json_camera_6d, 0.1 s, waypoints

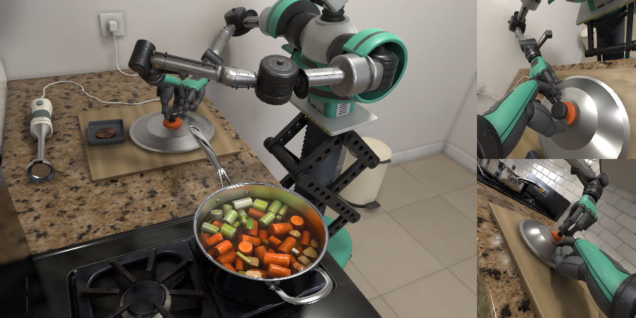R -162 -148 1235, -25 96 15, -34 6 -94, 0, tips 33 78 95, 29 110 121, 5 40 64, -10 37 59, -22 37 54. L -194 -140 1100, -6 81 58, -36 52 -77, 43, tips 16 -17 124, 24 -75 126, 6 -76 126, -10 -41 63, -21 -39 57. Base. Camera 1521, 7 -82 -57
{"right": {"position": [-0.162, -0.148, 1.235], "rotation": [0.906, 0.285, -0.314, -0.343, 0.059, -0.937], "gripper": 0.000, "thumb": [0.033, 0.078, 0.095], "index": [0.029, 0.110, 0.121], "middle": [0.005, 0.040, 0.064], "ring": [-0.010, 0.037, 0.059], "little": [-0.022, 0.037, 0.054]}, "left": {"position": [-0.194, -0.140, 1.100], "rotation": [0.931, 0.258, -0.259, -0.360, 0.523, -0.773], "gripper": 0.043, "thumb": [0.016, -0.017, 0.124], "index": [0.024, -0.075, 0.126], "middle": [0.006, -0.076, 0.126], "ring": [-0.010, -0.041, 0.063], "little": [-0.021, -0.039, 0.057]}, "base": [0.000, 0.000, 0.000]}

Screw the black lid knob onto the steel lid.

{"right": {"position": [-0.163, -0.146, 1.238], "rotation": [0.904, 0.288, -0.317, -0.349, 0.068, -0.935], "gripper": 0.000, "thumb": [0.033, 0.079, 0.094], "index": [0.027, 0.104, 0.123], "middle": [0.005, 0.040, 0.065], "ring": [-0.010, 0.037, 0.059], "little": [-0.022, 0.037, 0.055]}, "left": {"position": [-0.195, -0.140, 1.100], "rotation": [0.982, 0.153, -0.107, -0.175, 0.553, -0.815], "gripper": 0.047, "thumb": [0.015, -0.016, 0.124], "index": [0.024, -0.078, 0.126], "middle": [0.006, -0.078, 0.125], "ring": [-0.010, -0.041, 0.065], "little": [-0.021, -0.039, 0.059]}, "base": [0.001, 0.000, 0.000]}
